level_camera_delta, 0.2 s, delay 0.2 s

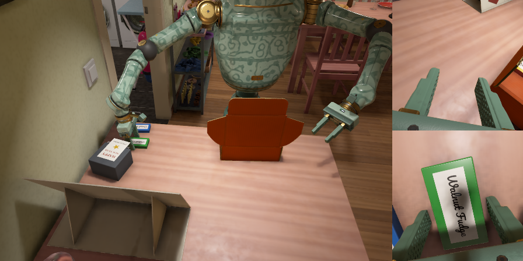R -274 812 938, 17 99 -3, -8 -1 -100, 71. L 442 653 784, -73 51 -46, -53 0 85, 46. Base. Camera 826, -1 63 78, 100 1 0

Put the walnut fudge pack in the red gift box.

R500501500500500500481 L500500500 B500500500
